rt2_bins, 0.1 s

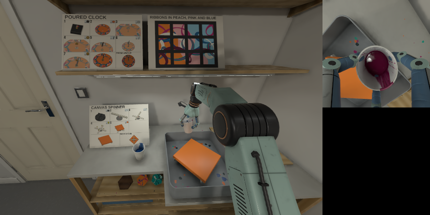R 571 -174 177, 14 6 -99, 3 -100 -6, 59, tips 0 -37 146, 33 19 146, -33 19 146. Base. Camera 68 181 613, 84 -28 -47, -32 -95 0

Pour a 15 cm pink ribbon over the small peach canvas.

0 120 126 126 122 135 138 176 128 128 128 128 128 128 128 128 128 128 128 128
